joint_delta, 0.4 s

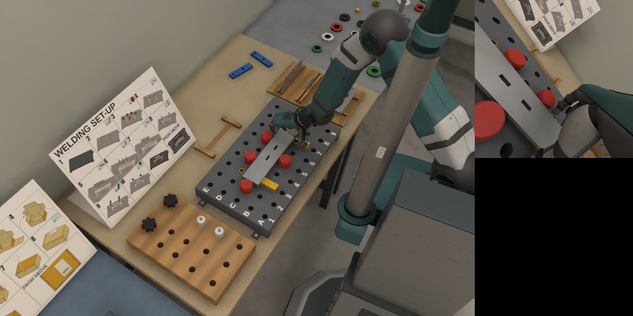R joints -66 47 121 -26 -19, 264 460 902, 20 -3 -98, 16 99 0, 46, tips 15 5 125, 15 89 126, 6 43 72. Torso joints 759. Base. Camera -662 197 2050, 54 25 -80, 43 -90 0

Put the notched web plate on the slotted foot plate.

R504503398597489481t500513500i500486500m500500502 B500500500
